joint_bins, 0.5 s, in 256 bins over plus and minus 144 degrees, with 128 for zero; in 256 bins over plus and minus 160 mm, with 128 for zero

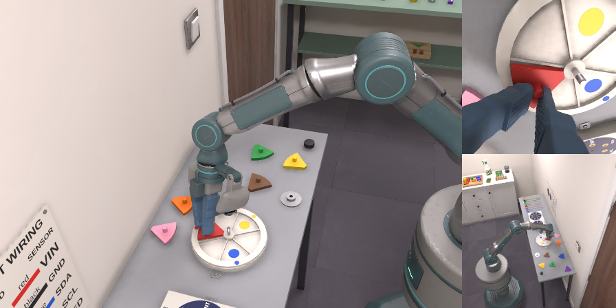R joints -3 43 80 24 55 -58, 690 117 44, 6 34 -94, -74 64 19, 10. Torso joints 51. Camera 466 822 910, 16 -74 -65, -98 -18 -4

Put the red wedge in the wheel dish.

128 131 123 127 134 130 0 128
